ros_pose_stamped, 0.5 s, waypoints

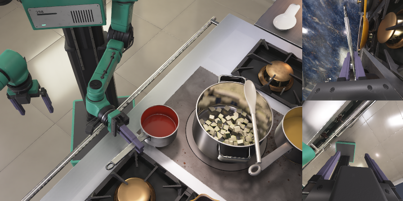R 376 -121 146, 0 0 -100, 0 -100 0, 80. L 531 203 128, 81 59 4, 14 -12 -98, 10. Camera 945 201 1012, -55 5 -83, 9 100 0
right_pose: {position: {x: 0.3762, y: -0.1205, z: 0.1464}, orientation: {x: -1.000, y: 0.001, z: 0.001, w: 0.000}}
right_gripper: {position: 0.0800}
left_pose: {position: {x: 0.5314, y: 0.2025, z: 0.1285}, orientation: {x: -0.644, y: 0.256, z: -0.382, w: 0.611}}
left_gripper: {position: 0.0103}

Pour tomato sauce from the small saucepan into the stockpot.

right_pose: {position: {x: 0.3760, y: -0.1212, z: 0.1462}, orientation: {x: -1.000, y: 0.001, z: 0.001, w: 0.000}}
left_pose: {position: {x: 0.5307, y: 0.2030, z: 0.1339}, orientation: {x: -0.641, y: 0.263, z: -0.377, w: 0.614}}
left_gripper: {position: 0.0000}
